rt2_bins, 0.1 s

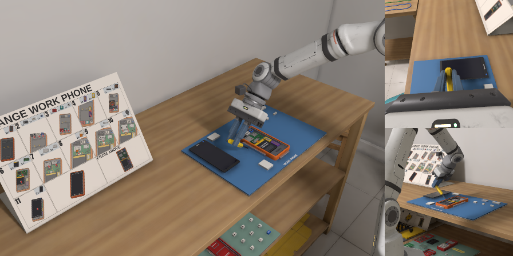R 629 86 85, 19 61 -77, 95 -30 -1, 15. Camera 306 948 775, 39 -72 -58, -88 -47 0

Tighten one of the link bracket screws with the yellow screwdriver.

0 128 128 128 128 128 128 229
